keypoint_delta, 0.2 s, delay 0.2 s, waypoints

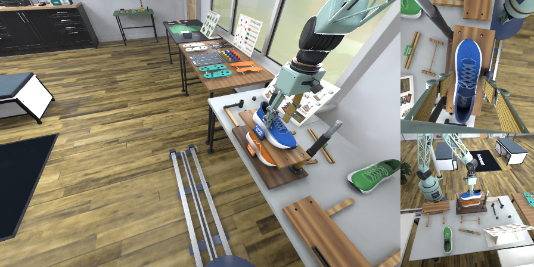R 355 464 504, 1 100 0, -95 1 -30, 90. Base. Head 37 48. Camera 731, 0 74 67, 100 0 0

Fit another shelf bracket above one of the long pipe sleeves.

R497433513500499498500500498 B500500500 E495501
